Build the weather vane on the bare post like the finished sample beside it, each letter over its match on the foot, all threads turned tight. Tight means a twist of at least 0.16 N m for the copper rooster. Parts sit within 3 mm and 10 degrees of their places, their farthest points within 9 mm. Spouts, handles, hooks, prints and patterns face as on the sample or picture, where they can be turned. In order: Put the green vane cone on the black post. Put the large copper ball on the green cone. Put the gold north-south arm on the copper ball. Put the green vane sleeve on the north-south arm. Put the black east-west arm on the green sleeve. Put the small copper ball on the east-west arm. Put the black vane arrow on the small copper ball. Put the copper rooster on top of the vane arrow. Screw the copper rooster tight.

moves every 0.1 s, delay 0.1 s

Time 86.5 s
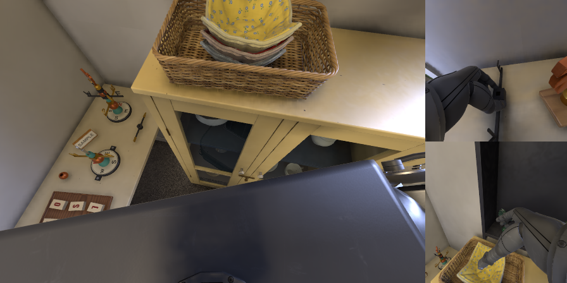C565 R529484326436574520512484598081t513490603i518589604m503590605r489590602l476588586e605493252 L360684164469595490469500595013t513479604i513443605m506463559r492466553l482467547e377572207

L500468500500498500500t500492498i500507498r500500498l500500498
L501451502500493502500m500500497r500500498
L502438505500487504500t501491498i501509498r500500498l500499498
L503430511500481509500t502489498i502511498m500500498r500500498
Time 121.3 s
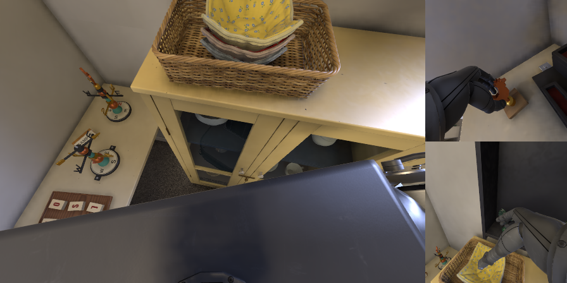C565 R529483326436574520512484598081t513490603i518589604m503590605r489590602l476588586e605493252 L333669171497600500502500600020t513477604i517445606m503444605r489444602l477443592e372563216

Li500506500m500505500r500505500l500505500
Lt500496500i500506500m500505500r500506500l500505500
Lt500496500i500506500m500505500r500506500l500505500
Lt500496500i500506500m500505500r500506500l501505500
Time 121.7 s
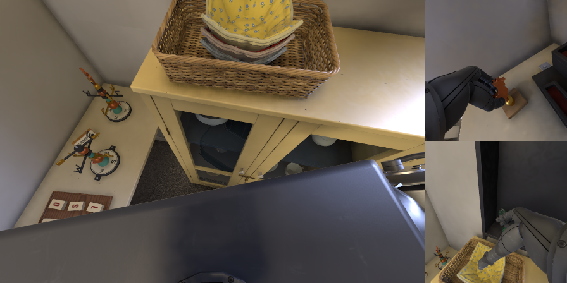C565 R529483326436574520512484598081t513490603i518589604m503590605r489590602l476588586e605493252 L333669171497600500502501600010t513473604i517452606m503450605r489450602l476449592e372564216

Lt500501500i500502499m500506500r500506500l501505500
Lt500498499i500504498m500501499r500506500l500507500
Lt501492498i500505498r500505500l500506500
Lt501486496i500506498m500500499r500502499
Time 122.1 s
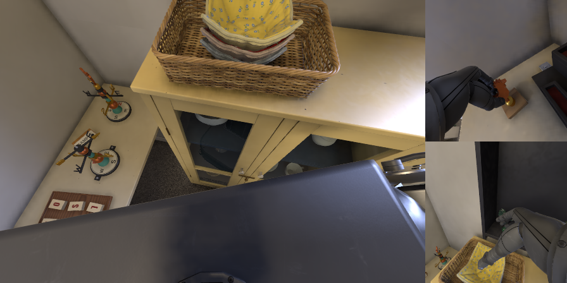C565 R529483326436574520512484598081t513490603i518589604m503590605r489590602l476588586e605493252 L333669171497600500502501600006t513474605i518455606m503456606r489457603l477455592e372564216

Lt501485495i499507498m500502499r501502499
Li499509497r501503499
Lt500487496r501502499
L501496499t500488496i499510496r500503499
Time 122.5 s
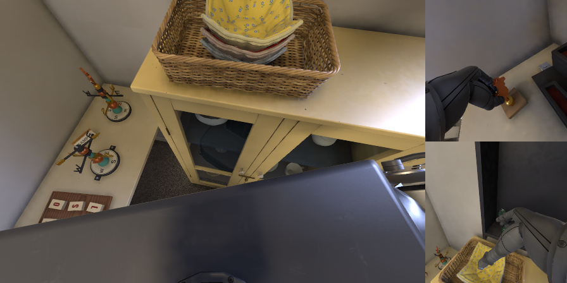C565 R529483326436574520512484598081t513490603i518589604m503590605r489590602l476588586e605493252 L333669171497600500502501600004t513471604i518454606m503455605r489458603l477459592e372564216

L501492499
L501481500500502500500
L501468500500505500500
L502452503500508500500
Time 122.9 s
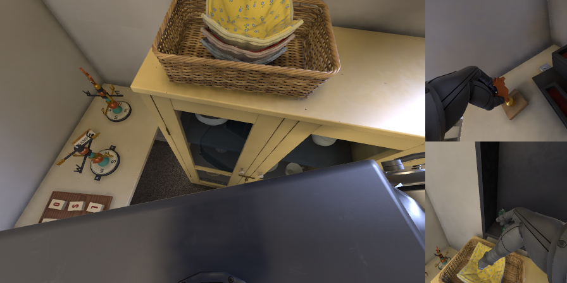C565 R529483326436574520512484598081t513490603i518589604m503590605r489590602l476588586e605493252 L333667171497600500503501600004t513471604i517455606m503456604r489459603l477459592e372561215

L503440506501510499500
L505432513502512498500
L507430519503515497500
L510432529502519497500
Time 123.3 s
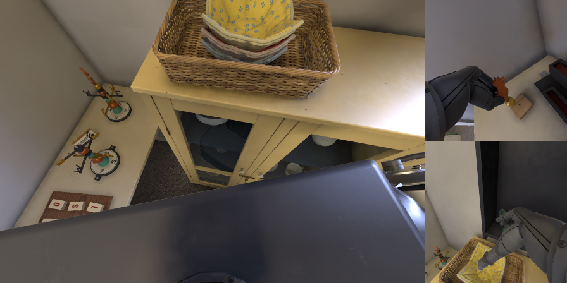C565 R529483326436574520512484598081t513490603i518589604m503590605r489590602l476588586e605493252 L334654172497600500510501599004t513471604i517455606m503456604r489459603l477459592e372542209

L512437539500523497500
L515445549498527497500
L517454557497529497500
L520465564496530497500
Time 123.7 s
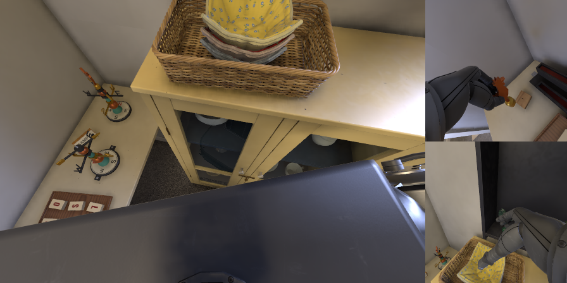C565 R529483326436574520512484598081t513490603i518589604m503590605r489590602l476588586e605493252 L337631183501600501534499594004t513471604i517455606m503456604r489459603l477459592e378520205

L521474568496530496500
L522483570497529495500
L522490571499528494500t499488496i500509497r501503498
L522496571501526492500
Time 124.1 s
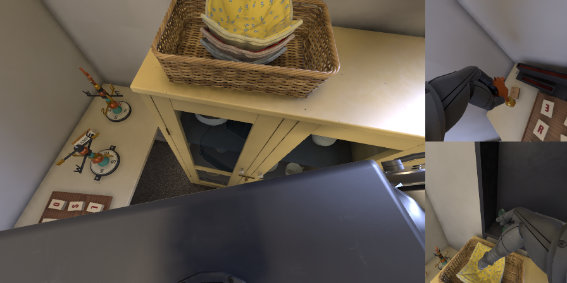C565 R529483326436574520512484598081t513490603i518589604m503590605r489590602l476588586e605493252 L343621203504600495562501579004t513471604i517455606m503456604r489459603l477459592e382510206

L522498571504525491500
L523499571505524490500
L523500571506525490500
L523500571506528490500
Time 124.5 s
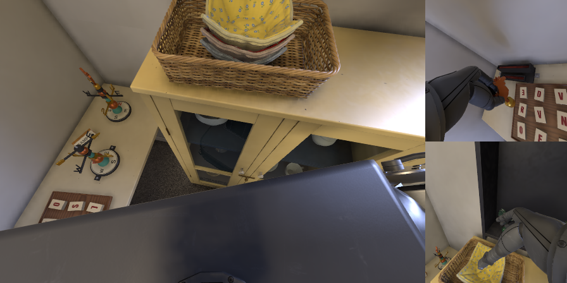C565 R529483326436574520512484598081t513490603i518589604m503590605r489590602l476588586e605493252 L350620225511599495581494559004t513471604i518455606m503456604r489459602l477459592e381510208

L523500572505531490500
L523500572504535491500
L523500572503538493500
L524500572503542495500
